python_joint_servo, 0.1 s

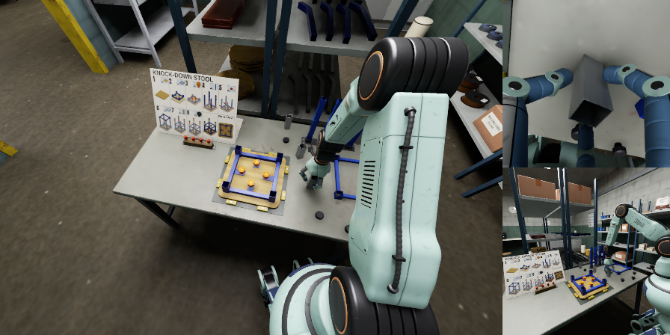R joints 20 39 114 4 21 97, 384 -155 56, -4 -1 -100, -51 -86 3, 38, tips 0 -25 146, 25 14 146, -24 13 147. Torso joints 267. Base. Camera 42 195 783, 54 -12 -84, -21 -98 0
arm.servo_j([0.341, 0.679, 1.989, 0.074, 0.375, 1.696])
arm.gripper.move(0.038)
arm.move_thumb(0.000, -0.025, 0.146)
arm.move_index(0.025, 0.014, 0.146)
arm.move_middle(-0.024, 0.013, 0.147)
torso.move(0.267)
base.move(0.000, 0.000, 0.000)

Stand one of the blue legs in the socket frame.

arm.servo_j([0.342, 0.584, 2.001, 0.061, 0.460, 1.708])
arm.gripper.move(0.050)
arm.move_thumb(0.000, -0.032, 0.147)
arm.move_index(0.028, 0.017, 0.146)
arm.move_middle(-0.029, 0.017, 0.147)
